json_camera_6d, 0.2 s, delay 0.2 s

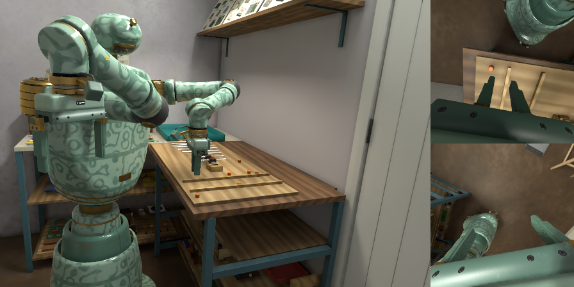R -268 27 560, -6 97 22, -46 17 -87, 110. L -69 94 1046, -6 97 23, -30 -24 92, 30. Base. Camera 440, 6 -97 -23
{"right": {"position": [-0.268, 0.027, 0.560], "rotation": [0.884, 0.155, -0.442, -0.464, 0.173, -0.869], "gripper": 0.110}, "left": {"position": [-0.069, 0.094, 1.046], "rotation": [-0.951, 0.015, -0.309, -0.303, -0.238, 0.923], "gripper": 0.030}, "base": [0.000, 0.000, 0.000]}

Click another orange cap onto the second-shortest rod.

{"right": {"position": [-0.268, 0.027, 0.560], "rotation": [0.884, 0.155, -0.441, -0.464, 0.174, -0.868], "gripper": 0.110}, "left": {"position": [-0.086, 0.131, 1.016], "rotation": [-0.954, 0.006, -0.299, -0.292, -0.230, 0.928], "gripper": 0.030}, "base": [0.000, 0.000, 0.000]}
